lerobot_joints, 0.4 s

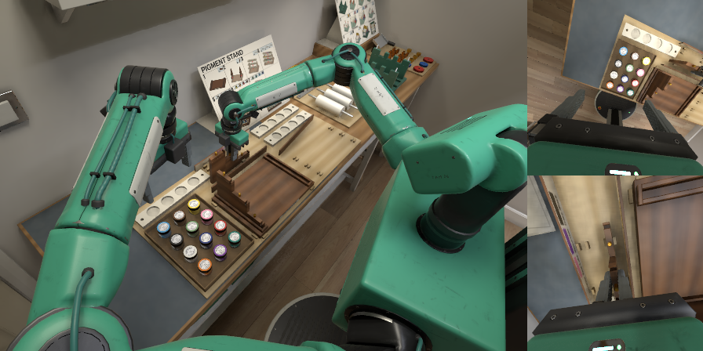R joints 108 40 -119 93 -77 72 -31, 634 -246 76, 0 0 -100, -98 19 0, 12. L joints 121 30 -95 92 117 -99 64, 561 112 341, 0 0 -100, 0 -100 0, 110. Torso joints 544. Camera 217 407 832, 27 -62 -74, -87 -48 8
{"right_j1.pos": 108.2, "right_j2.pos": 39.8, "right_j3.pos": -119.3, "right_j4.pos": 93.1, "right_j5.pos": -76.7, "right_j6.pos": 72.4, "right_j7.pos": -31.2, "right_grip.pos": 10, "left_j1.pos": 121.0, "left_j2.pos": 29.5, "left_j3.pos": -95.5, "left_j4.pos": 92.2, "left_j5.pos": 117.2, "left_j6.pos": -98.8, "left_j7.pos": 63.6, "left_grip.pos": 100, "t1.pos": 543.9}

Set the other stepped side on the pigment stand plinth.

{"right_j1.pos": 109.7, "right_j2.pos": 40.4, "right_j3.pos": -118.6, "right_j4.pos": 93.6, "right_j5.pos": -75.9, "right_j6.pos": 74.1, "right_j7.pos": -30.9, "right_grip.pos": 0, "left_j1.pos": 121.0, "left_j2.pos": 29.6, "left_j3.pos": -95.5, "left_j4.pos": 92.3, "left_j5.pos": 117.2, "left_j6.pos": -98.8, "left_j7.pos": 63.6, "left_grip.pos": 100, "t1.pos": 543.9}
